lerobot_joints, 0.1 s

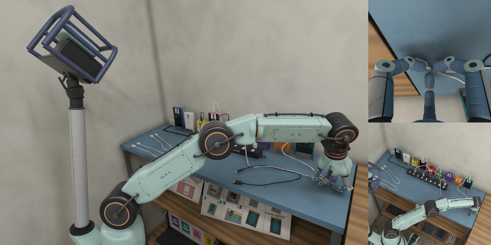R joints 54 44 43 25 75 -112, 482 -513 12, 30 -1 -95, 55 82 17, 15, tips 0 -15 132, 14 7 133, -13 8 133. Torso joints 69. Base. Camera -294 -567 527, 69 64 -34, 65 -75 -11
{"j1.pos": 53.9, "j2.pos": 44.5, "j3.pos": 42.7, "j4.pos": 25.4, "j5.pos": 74.6, "j6.pos": -111.9, "grip.pos": 10, "thumb_x.pos": 0.0, "thumb_y.pos": -15.3, "thumb_z.pos": 132.4, "index_x.pos": 13.5, "index_y.pos": 7.4, "index_z.pos": 132.7, "middle_x.pos": -13.5, "middle_y.pos": 7.6, "middle_z.pos": 132.6, "t1.pos": 69.3, "forward.pos": 0.0, "left.pos": 0.0, "turn_left.pos": 0.0}

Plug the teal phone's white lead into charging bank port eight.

{"j1.pos": 53.8, "j2.pos": 45.7, "j3.pos": 40.6, "j4.pos": 25.3, "j5.pos": 75.2, "j6.pos": -111.3, "grip.pos": 11, "thumb_x.pos": 0.0, "thumb_y.pos": -16.0, "thumb_z.pos": 132.3, "index_x.pos": 13.3, "index_y.pos": 7.4, "index_z.pos": 132.7, "middle_x.pos": -13.6, "middle_y.pos": 7.6, "middle_z.pos": 132.6, "t1.pos": 69.3, "forward.pos": 0.0, "left.pos": 0.0, "turn_left.pos": 0.0}
